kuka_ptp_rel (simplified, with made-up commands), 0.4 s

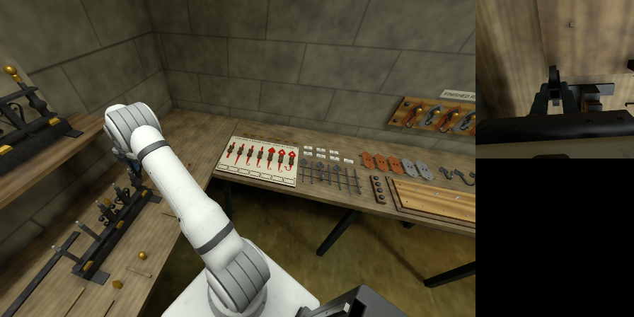R joints 4 53 70 3 52 59, 748 -34 122, 7 3 -100, -90 -43 -8, 19. Torso joints 539. Base. Camera -21 89 774, 48 -53 -70, -74 -67 0

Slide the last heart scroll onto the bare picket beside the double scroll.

PTP_REL {A1 -3.60, A2 -12.12, A3 11.98, A4 1.18, A5 -1.13, A6 3.43}
GRIP(0.2)
